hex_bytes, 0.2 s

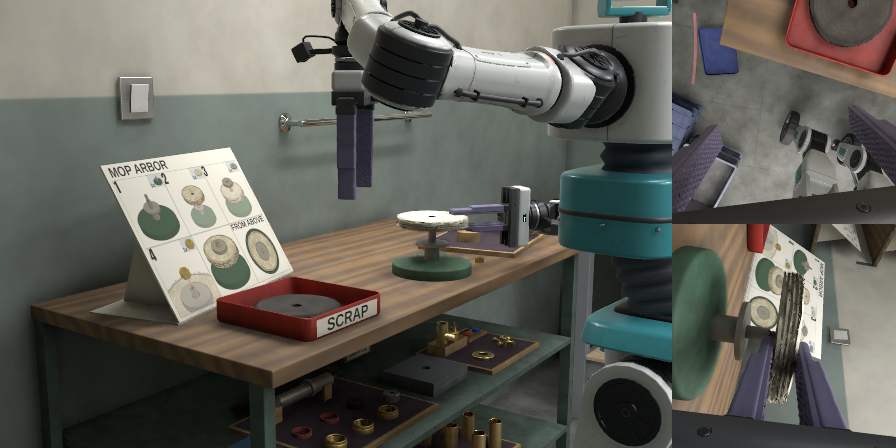R 256 296 1748, -96 0 -30, 0 -100 0, 22. L 29 153 1217, 0 100 0, 21 0 98, 128. Base. Camera 1227, 0 17 99, 100 1 0

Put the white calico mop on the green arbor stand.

7FC77F7FE800800800FFF800800800800800800000800800800
